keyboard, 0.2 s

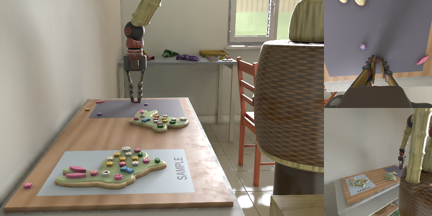R -114 318 1396, -1 100 0, -100 -1 -1, 14. Base. Camera 353, 0 25 97, 100 1 0

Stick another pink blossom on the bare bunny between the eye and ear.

> r17 s1 x4
